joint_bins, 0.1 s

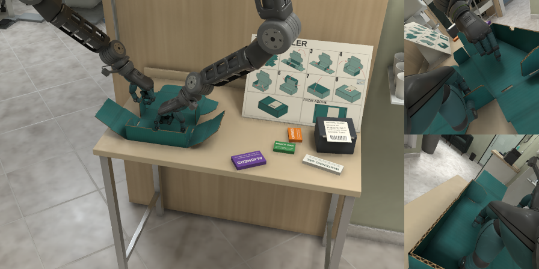R joints 2 23 -85 75 39 -19 -47, 54 11 816, 0 1 -100, -18 98 1, 46, tips 15 5 123, 15 88 125, 6 43 74, -10 41 66. L joints -15 40 -52 84 75 -21 -82, 143 165 833, -1 -1 -100, -17 99 -1, 0, tips 18 -41 105, 19 -56 107, 6 -44 72, -10 -40 64. Torso joints 687. Base. Camera -1166 -656 1807, 74 33 -59, 40 -92 -1

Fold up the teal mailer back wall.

128 128 128 128 128 128 128 81 128 128 128 128 128 128 128 128 128 128 128 128 128 128 128 128 128 128 128 0 128 129 129 129 127 129 128 128 127 128 128 126 128 128 128 128
